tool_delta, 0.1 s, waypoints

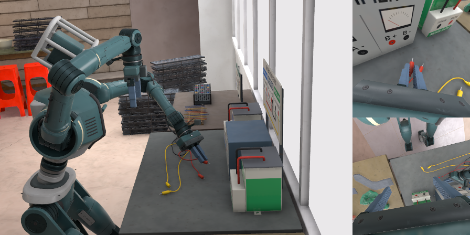R -166 423 1526, 0 100 0, 6 0 100, 110. L 63 772 1778, 51 71 -49, -69 0 -72, 11. Base. Camera 1638, -2 31 95, 100 6 0

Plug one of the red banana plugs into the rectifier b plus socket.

R500500500 L512480515520501480489 B500500500
